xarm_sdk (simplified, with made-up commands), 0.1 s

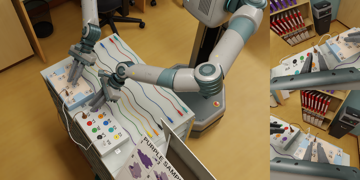R 820 -105 109, 64 17 -75, 31 -95 5, 19. L 816 78 109, 64 -17 -75, -31 -95 -5, 22. Base. Camera 1055 734 1241, -33 -45 -83, -81 59 0
right.set_servo_cartesian([819.8, -104.6, 109.5, 176.0, -41.2, 20.9])
right.set_gripper_position(127)
left.set_servo_cartesian([815.7, 78.1, 109.0, -176.3, -41.2, -20.2])
left.set_gripper_position(149)
base.move(0.0, 0.0, 0.0)

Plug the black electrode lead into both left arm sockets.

right.set_servo_cartesian([780.8, -118.7, 138.8, 170.7, -32.6, 29.6])
left.set_servo_cartesian([777.3, 94.8, 138.4, -171.0, -32.1, -29.4])
base.move(-0.1, 0.0, 0.0)
